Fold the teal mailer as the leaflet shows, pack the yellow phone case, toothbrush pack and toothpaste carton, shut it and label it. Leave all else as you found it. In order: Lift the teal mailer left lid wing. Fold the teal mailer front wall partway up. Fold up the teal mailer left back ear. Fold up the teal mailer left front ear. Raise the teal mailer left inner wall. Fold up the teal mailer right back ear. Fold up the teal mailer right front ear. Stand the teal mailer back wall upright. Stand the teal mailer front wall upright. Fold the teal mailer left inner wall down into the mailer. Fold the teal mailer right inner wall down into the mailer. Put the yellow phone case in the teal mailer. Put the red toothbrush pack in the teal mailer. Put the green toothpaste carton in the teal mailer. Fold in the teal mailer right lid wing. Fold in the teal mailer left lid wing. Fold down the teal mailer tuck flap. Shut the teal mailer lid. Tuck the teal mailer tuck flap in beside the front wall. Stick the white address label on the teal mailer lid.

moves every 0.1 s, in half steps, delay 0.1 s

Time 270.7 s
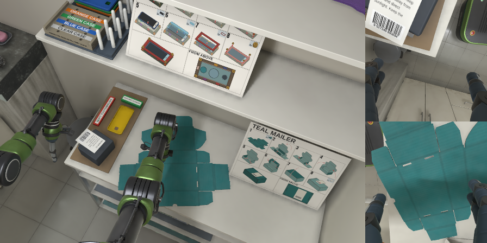C560 R489816379500600500519500598126t500425646i512574647m488574647e477730316 L380816400500600500482500402126t500575645i512426647m488426647e368730337

R499498496 L499498496
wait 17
R498496498502502502500t500501500i500499500m500499500 L499496496500498500500t500499500i500501500m500501500
R490496514507514507500t500509500i500491500m500491500 L502496498501484494500t500491500i500509500m500509500
R478494532514530514500t500512500i500488500m500488500 L502496500502468490500t500488500i500512500m500512500
R465490552522548523500t500511500i500489500m500489500 L504494499503448481500t500489500i500511500m500511500
R455486563527562530500t500510499i500490499m500490499 L504490497505432477500t500489500i500511500m500511500
R448482573532572536500t500511500i500489500m500489500 L505486493504422471500t500489500i500511500m500511500
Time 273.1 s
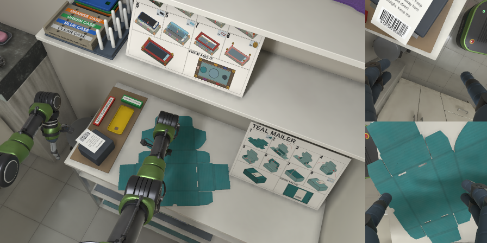C560 R485815386492599509537494593106t500438646i512561647m488561647e479729316 L381816400507600502503502400107t500563646i512439647m488439647e364733334

R445480575534578539500t500511500i500489500m500489500 L504482489503416469500t500489500i500511500m500511500
R441478578535580541500t500512500i500488500m500488500 L506480489503414467500t500489500i500511500m500511500
R441478578533580544500t500511497i500489496m500489496 L506478489503414467500t500489497i500511496m500511496
R443478577533580544500t500511492i500489491m500489491 L506476487503414467500t500489493i500511492m500511492
R443478577533580544500t500513486i500487485m500487485 L506476487503414467500t500488487i500513486m500513486
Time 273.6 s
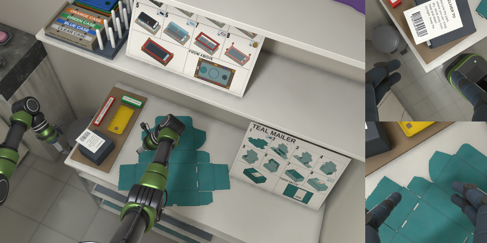C560 R472811403479589541583494556070t500455644i512543645m488543645e478736309 L383812399524596515561497421071t500545644i512457645m488457645e356745317

R444478573530578540500t500512487i500489488m500489488 L506476487503418469500t500488486i500511487m500511487
R447478567528572536500t500506499i500497500m500497500 L506478487502426471500t500497499i500501500m500501500
R454480556523560531500t500501497i500499497m500499497 L504480489500438476500t500490496i500506498m500506498
R464484542518548524500t500503498i500498498m500498498 L503484491501452480500t500499499i500500499m500500499
R478488526512530514500t500512493i500491495m500491495 L503490493500470488500t500491494i500507495m500507495
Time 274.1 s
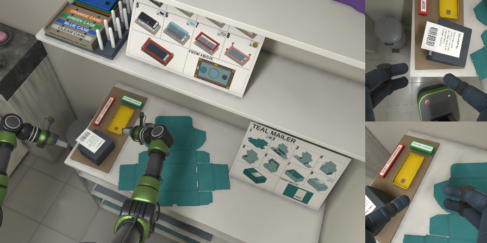C560 R461807419485574566599513508047t500467633i512532633m488532633e473742302 L384807397530590531591482464045t500531633i512469635m488469635e355753299

R489494510507516507500t500500497i500500498m500500498 L501496496501486494500t500487492i500510495m500510495
Rt500498499i500501499m500501499 Lt500502498i500500498m500500498
Ri500503500m500503500 Lt500506501i500497500m500497500
L500498498
hold
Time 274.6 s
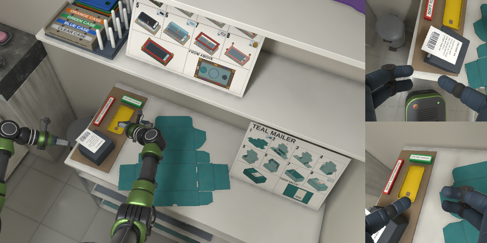C560 R459806422489570570598517498043t500470629i512530630m488530630e471743300 L384806397531589534594478473040t500529629i512472630m488472630e355753297

hold
Lt500501500i500499500m500499500
R501496494 L501498496
hold
hold
hold
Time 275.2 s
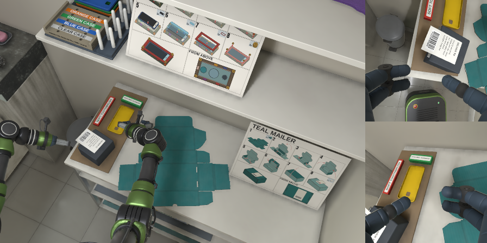C560 R460806421489570570598517498043t500469629i512530630m488530630e471743299 L384806397531589534594478472044t500531630i512470631m488470631e355753296

L500498498
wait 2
B501497498
R500498498 B503487491
B506472482
B509459473
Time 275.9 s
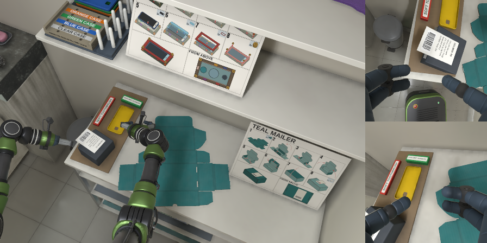C560 R468805420492570571599516495043t500469629i512530630m488530630e479743298 L392806398533588533593477470044t500531630i512470631m488470631e362753298

B511450466
B511445463
B511443462
B511447464
B510455469
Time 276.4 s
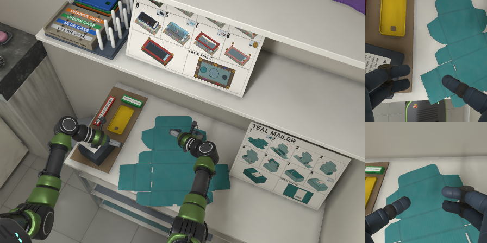C560 R525806409500570571597518482043t500469629i512530630m488530630e516743287 L447806397536589529588478457044t500531630i512470631m488470631e400754303

B507466477
B504478485
hold
hold
B500500500
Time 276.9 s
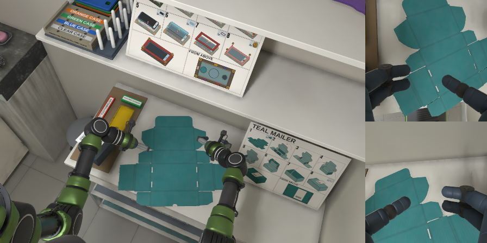C560 R543806403504570571596517477043t500469629i512530630m488530630e528743282 L464806395537589527586478453044t500531630i512470631m488470631e413754303

R496502499 L496504501
R506516497e505512505 L506514497e503514504
R509532495e503530504 L509530495e501532504
R505548495e503544506 L505546495e500546502
R500558498e503546508 L500560498e501550504
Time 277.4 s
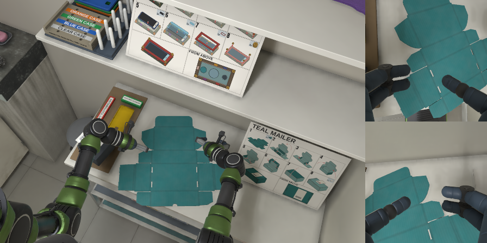C560 R543811403504570571596517477043t500469629i512530630m488530630e529747282 L465811395537589527586478453044t500531630i512470631m488470631e414758303

R496558499e503546508 L496560499e501552504
R496552499e503548506 L496554499e501552504
R498550498e503548506 L498550498e501550504
R502548498e503548506 L500548498e501550504
R502550498e503548506 L502548498e501550504
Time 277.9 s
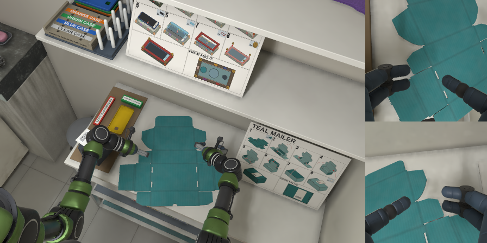C560 R543823403504570571596517477043t500469629i512530630m488530630e529758282 L464823395538589527586478453044t500531630i512470631m488470631e414769303

R502548498e503548504 L502550498e501550504
R500548498e503548504 L500548498e501550504
R500542498e500550502 L500544498e501550504
R500532498e500548498 L500532498e500546502
L500516498
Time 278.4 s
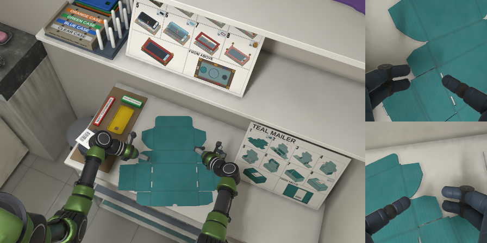C560 R543833403504570571596517477043t500469629i512530630m488530630e529769282 L464833395538589527586478453044t500531630i512470631m488470631e414780303

R499504496
hold
hold
hold
hold
R498524498500498500500 L502526498
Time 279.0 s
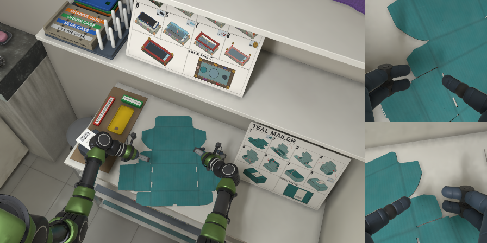C560 R543833403504570571596517477043t500469629i512530630m488530630e529771281 L464834395538589527586478453044t500531630i512470631m488470631e414781303

R498548498 L505550495500498500500
R498562498498498502500 L505564493
R500560498498498502500 L505562493
R500552498 L503554495
R499540496 L502542498
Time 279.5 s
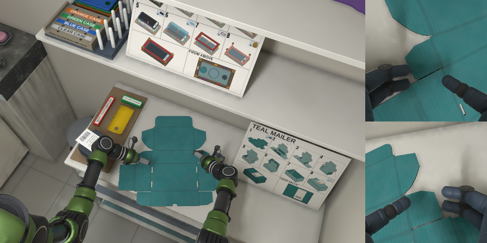C560 R543844403503571571596518478043t500469629i512530630m488530630e532765289 L465845395537589527586478454044t500531630i512470631m488470631e414781304

R499524496 L500526498
hold
R497504494500500500500
R497504494
Rm500502502 Lm500498502
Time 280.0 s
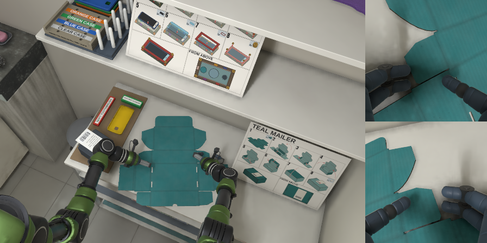C560 R543848403503571571596517479042t500469629i512530630m488529629e533761294 L465848395537589527586479454043t500531630i512470631m488472629e415781306

hold
R497502492498500502500 L503502491m500497503
R494498487496500503500m500503503 L504498487
R490496477495500505500 L504498485m500497503
R487498468493500505500m500503502 L496498488
R488498457491500505500 L493500495
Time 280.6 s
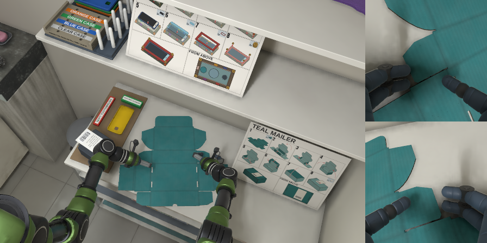C560 R542847402502572569596518479043t500469629i512530630m488530631e532766289 L466848394537589527586479454044t500531630i512470631m488470631e415781304

R493500451487500506500 L494500499m500498501
R497500442483500509500m500502501 L500500502
R502500433481500509500 L506500501
R507500424481500509500 L516500500
R512502419479502509500m500501500 L524500496
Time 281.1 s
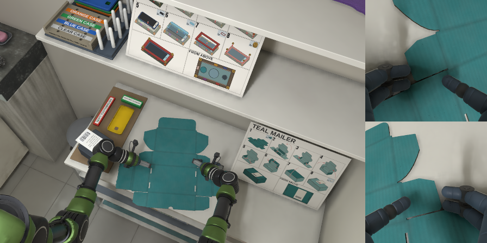C560 R541847391498579561595520477044t500469629i512530630m488531632e529773277 L466848394537589527586478454044t500531630i512470631m488470631e415781304

R516502417479502509500 L532500495
R518502416479500509500 L535500493
R520502418481500507500m500501500 L537502492
R519500422485500506500 L537502490
R516500431488500504500m500501500 L535502489
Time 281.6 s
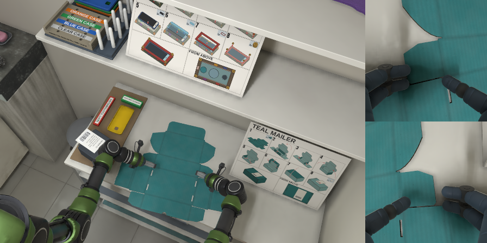C560 R545848373494587549594522473043t500469629i512530630m488530631e527778266 L472848393537589527586478454045t500531630i512470631m488469631e417781305

R511500442 L531502489m500501500
R508498458 L523500490
R505496477 L513496494
R498486488 L506486499499498496500
R490470489502498500500m500499500 L505470503499496494500m500501500
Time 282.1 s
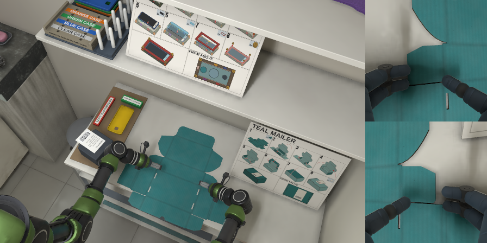C560 R547848364492589546594522473044t500469629i512530630m488531631e526780261 L477848392537589527586478454044t500531630i512470631m488469631e418781305

R466460477510494499500 L509458521495488482500
R435456455520490497500 L519454548491476467500
R403466434527490494500 L534458576487464451500
R383478419533492491500 L547468598483456442500
R373490412537494488500 L547482598483454442500
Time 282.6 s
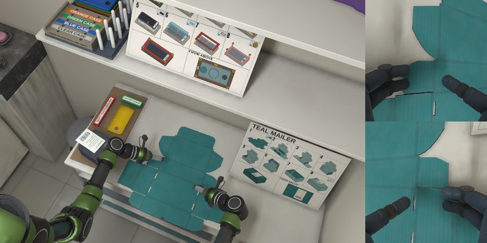C560 R536840356492583555595522480043t500469629i512530630m488530631e515784243 L482840401551581528585458469044t500531630i512470631m488470631e418778312

R369496407534496487500 L536500579484456450500
R370504404534496487500 L522510549489466465500
R372510404535494489500 L511510523
R385518408531492491500 L505504505499490492500
R403522422525490492500
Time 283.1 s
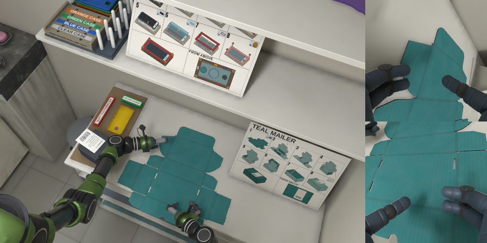C560 R508840337497567574598517488043t500469629i512530630m488530631e506781211 L489840415564568536574433494044t500531630i512470631m488470631e421774321

R431522442518490495500
hold
R486506486
hold
R498500498
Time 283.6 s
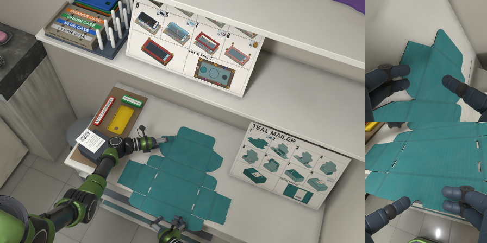C560 R497843328495560580599515495043t500469629i512530630m488530631e508779204 L489840415564567537574433495044t500531630i512470631m488470631e421774321

hold
L498498498
R496508503502498498500 L490508501
R493516505 L482516505502498502500
R493520505 L484514504
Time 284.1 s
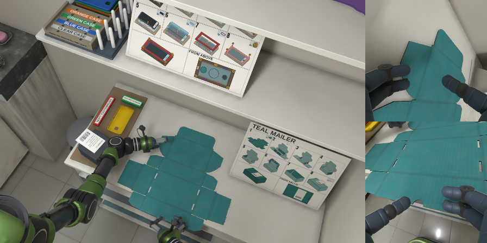C560 R497844329495560580599515495043t500469629i512530630m488530631e508779205 L488840415564567537574433495044t500531630i512470631m488470631e421774322

R496520503500498500500
R498518498 L498500498500498500500
R500516498
R500518498
R500518498
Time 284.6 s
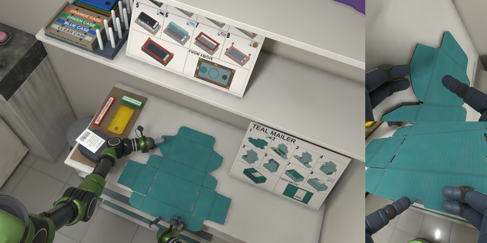C560 R496848329494559580599514496043t500469629i512530630m488530631e509780207 L487842416563567538574433495044t500531630i512470631m488470631e420774322

R500514498 L504500499
L510500499
L520498499
L528498500
L533496501
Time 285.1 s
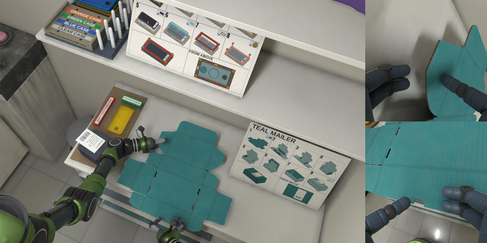C560 R496850329494560580599514496043t500469629i512530630m488529630e509780207 L489842416563567538574433495044t500531630i512470631m488470631e422773323

R500498498m500501500 L535498501
R500482498 L535498501
R500466502502502500500 L531498501
R505458519508506499500m500502501 L520498499
R511462545516514498500
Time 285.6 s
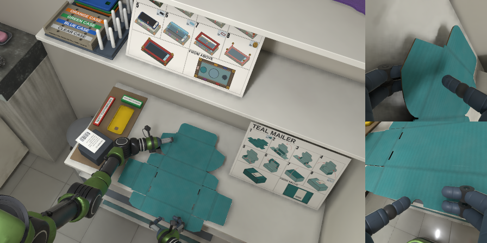C560 R496847330495559580599514496043t500469629i512530630m488530630e509780206 L496842416563567538574433495044t500531630i512470631m488470631e425771326

R520470580528524496500m500500501
R528480605535532493500
R531490609537532490500m500499500
R528500593531530491500
R521516561519520495500
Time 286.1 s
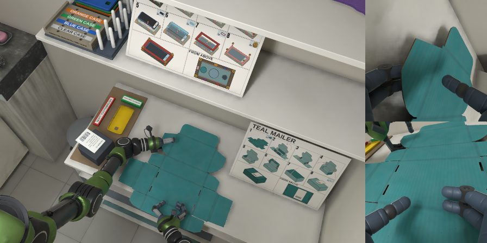C560 R501841348513541590597513481043t500469629i512530630m488530631e512783219 L497842416563567538574433495044t500531630i512470631m488470631e425771326

R513530532
R506534511
R500532502 L499492494502504500500
R500522498 L496472484506516501500i500501499
L492448475514530500500i500502499
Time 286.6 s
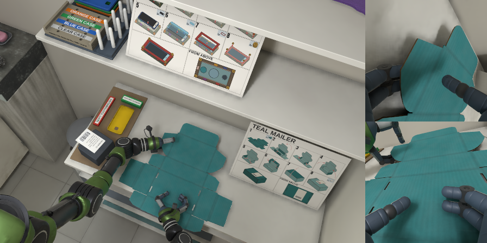C560 R504846355520534592596512475043t500469629i512530630m488530630e512784226 L496842416564567538574433494045t500531630i512469631m488470631e425771325

Rm500501501 L486434464522546501500m500501499
L484430460526556500500i500502499
Rm500501502 L485450468520544501500
Li500501500m500503498
Rm500501503 Li500500501m500504498
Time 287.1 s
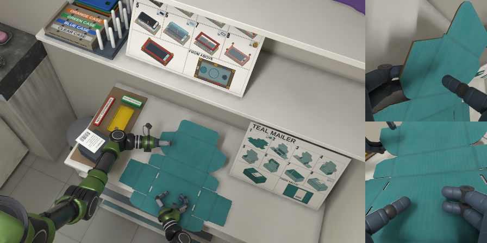C560 R504846355520535592596511475043t500469629i512530630m488529629e512784226 L494830409574562526567437462045t500531630i512470630m488468632e421772324

Rm500502503 L500496498
Lm500504498
Rm500502503 Lm500505498
L496484488506512501500
Rm500502504 L487464466519530503500m500505498
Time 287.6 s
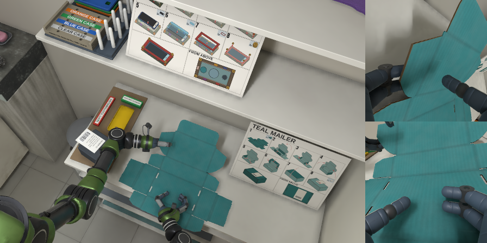C560 R504846355520535592596510475043t500469629i512530630m488529629e512784226 L494829408574562525567437460044t500531630i512470631m488468631e421772324

L474446437534542509500
L464440410547544517500m500505498
L457450389554540524500
Rm500503504 L451466376555538528500m500505498
L448488370553536530500m500504498
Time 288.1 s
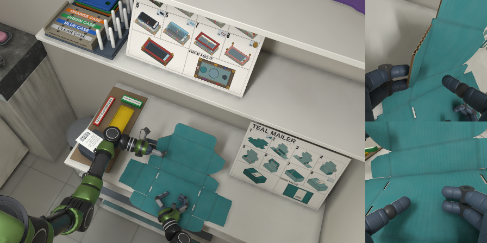C560 R503846355520535592596510475043t500469629i512530630m488530630e512784226 L488819392574564523556460427043t500531630i512469631m488471630e416780306

L448508370553534528500i500501499m500499501
L449532376550530525500m500497502
L450554386547528519500
L467540430532520513500
L492500501511506504500m500499500
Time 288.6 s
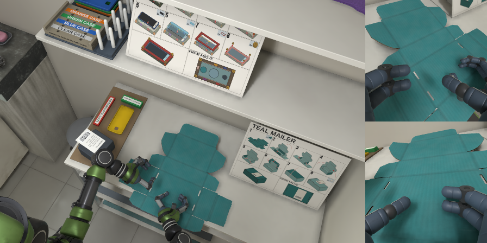C560 R503846355520534592596510475043t500469629i512530630m488529631e512784226 L477824366567567532541501409043t500531630i512470631m488471631e410785280

L511466571498498500500
Rm500503502 L517464613498496500500
L500478619509498503500
Rm500504502 L473500605515500506500
Rm500504503 L459518547520502509500
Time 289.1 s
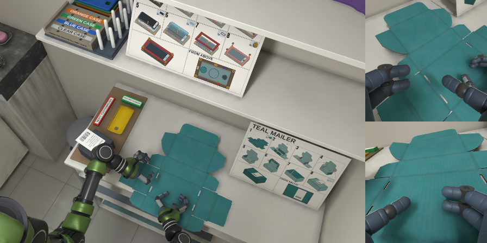C560 R504846355520535592596511475043t500469629i512530630m488529630e512784226 L477820381566566534541507409044t500531630i512470631m488470631e414783296

L462534465522504511500
R502504498 L480546396524506511500
R502482500499500508500 L497550359524508511500
R506466511495500519500m500504503 L507552347522508511500
R508456529487500532500 L511552347522510513500
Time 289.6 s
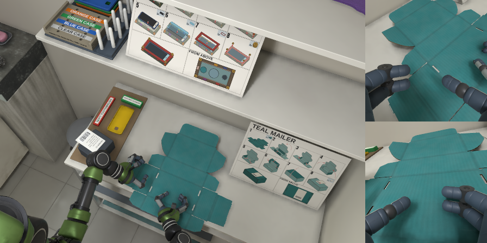C560 R504845355520536591596512474044t500469629i512530630m488532633e512784225 L472828369563565543536524410044t500531630i512470631m488470631e409785274

R512462543476500544500m500499498 L512552353522510513500
R515474548467500551500m500497497 L514552364522512511500
R520484550460502557500 L519552382522512509500
R521496547450504560500 L523554399522512509500
R523504543442504561500 L532560428524510511500
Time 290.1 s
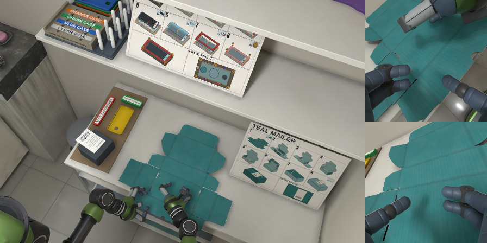C560 R506839364504558581587538469043t500469629i512530630m488531631e511785234 L475840340561563548527541413044t500531630i512470631m488470631e395780254

R524510539437504564500 L542564459528510510500
R521512531438506558500 L540554484526508508500
R513512522444508547500 L526534496
R506510511458506531500 L512514498
R500504502476504516500
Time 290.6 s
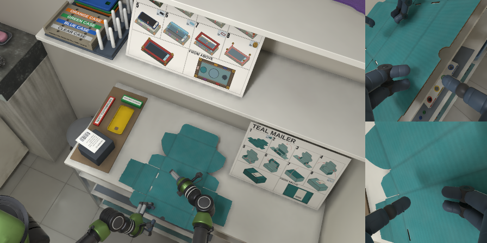C560 R510842371477583551566552446043t500469629i512530630m488530630e516783253 L482851334560558555519556420044t500531630i512470631m488470631e390780258

hold
hold
R500498498
hold
hold
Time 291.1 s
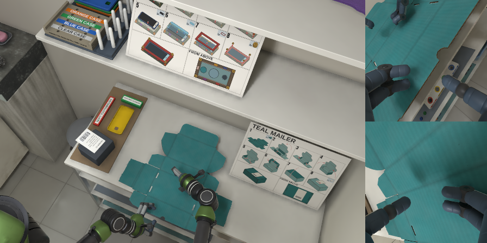C560 R510843371474585545563551441043t500469629i512530630m488530630e516783254 L482851334560558555519557420044t500531630i512470631m488470631e390780258

hold
R500500500
L498500500
R500500500
hold
hold
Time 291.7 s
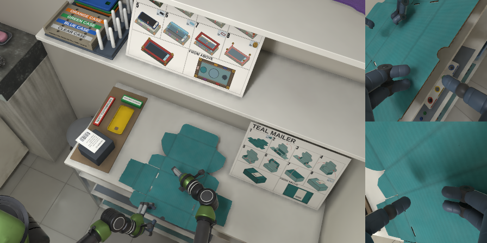C560 R510843371474585545563551441043t500469629i512530630m488530630e516783254 L482851334560558555519556420044t500531630i512470631m488470631e390780258

hold
L487484494487490494500
L475468498470476486500
L471452525453460481500
R497498496502500500500 L477446560442448476500
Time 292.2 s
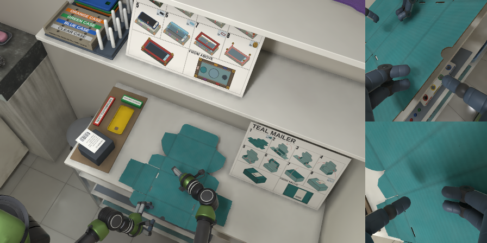C560 R510843371474585545563551441043t500469629i512530630m488530630e516783254 L479847335557563553531543415044t500531630i512470631m488470631e391779255

R491494491517496489500 L487450603442444476500
R483488484535492477500 L496460634446444478500
R477484471552490458500 L505470653452448479500
R476482463563492446500 L510476658456452478500
R479486457564496442500 L512480660458456478500
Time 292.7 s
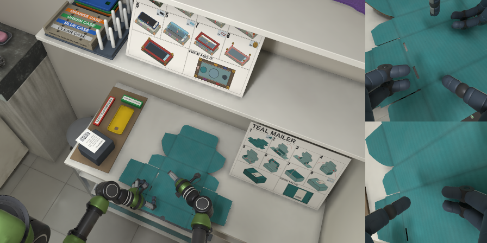C560 R507841368487575565576550458043t500469629i512530630m488530630e513784242 L478839362549574547568502426044t500531630i512470631m488470631e406784270

R484490458560498444500 L514482660459458480500
R488498457552500446500 L518484661459458482500
R491506457547502446500 L520488661457458482500
R493516453536504446500 L528492658455458483500
R493524453528506447500 L535494654455456483500
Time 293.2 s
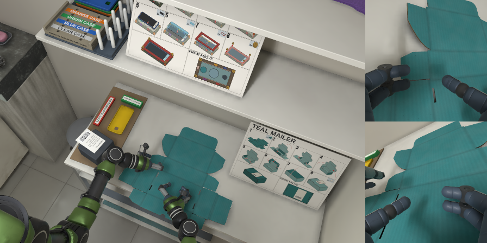C560 R505840360512545588592528473043t500469629i512530630m488530630e511784227 L482837397547580536584471455044t500531630i512470631m488470631e417781303

R492532463516504461500 L543500637457456484500
R496536476509502476500 L546510614464458487500
R498536488 L541528571474470492500
R499532496 L533542533
R500520498 L531546501
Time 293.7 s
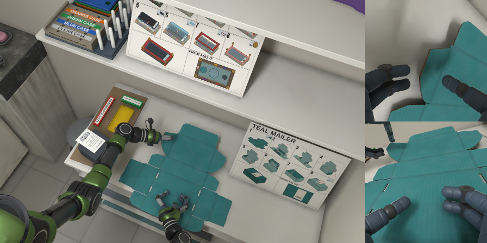C560 R504846356521535591595513473043t500469629i512530630m488530629e512784226 L491840419547584528589455487044t500531630i512470631m488470631e426769329

L531540489
Rm500499502 L536528484
L538516484
L538508484
L534502485
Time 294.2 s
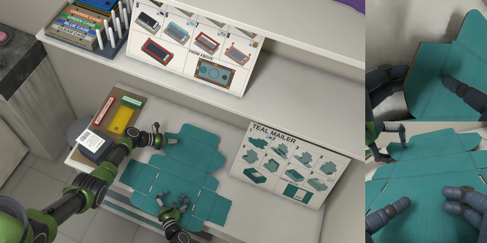C560 R504846356522535591596510473043t500469629i512530630m488530629e512784226 L498846416546584528589456487044t500531630i512470631m488470631e430766332

R499516496501500506500m500500503 L532500485
L530500485
L521500491
Rm500500503
hold
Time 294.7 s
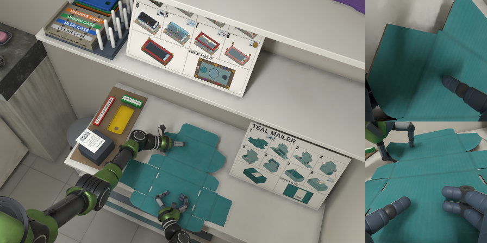C560 R504846355522535591596510473043t500469629i512530630m488530630e512784226 L504846414546584528589456487044t500531630i512470631m488470631e433766331

Rm500500503 Lm500499500
Rm500500504
L500500500
L500496498503502493500
L501490494510504484500
L501484492516508475500
L500480490520510469500
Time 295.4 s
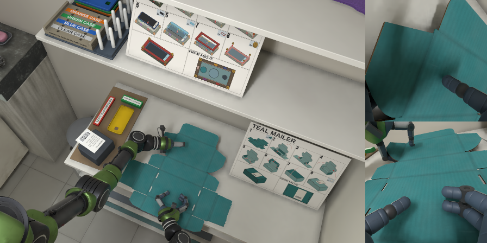C560 R504846355523535591596510472043t500469629i512530630m488530631e512784226 L504845413553579531585450483044t500531630i512470631m488470631e431767329

L498468488521516466500
L491452481521524466500
L484434472523534466500
L478426461525544466500
L472426450530550469500i500501500m500501500
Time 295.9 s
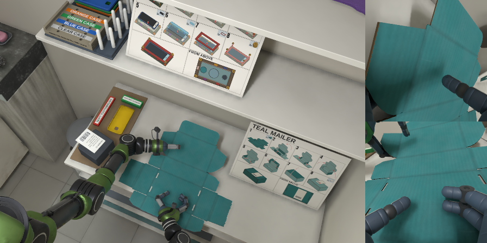C560 R504846355523535591596510472043t500469629i512530630m488530631e512784226 L503834408576558530565436459045t500531630i512469631m488469631e426769328

L469432440537552474500
L465440430542552482500
L464448424547548489500m500503499
L461460419548540495500m500504498
Rm500501502 L461470413547532503500
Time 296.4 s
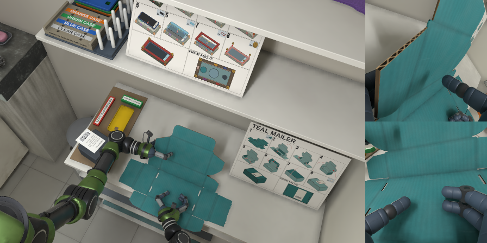C560 R504846355523535591596510472043t500469629i512530630m488530631e512784226 L496821393590541515536449422045t500531630i512470631m488468632e420774321

L462482409545522514500m500505498
L464494406542514524500
L462506407543510530500m500505498
L462518409547512527500
L461532413548516521500
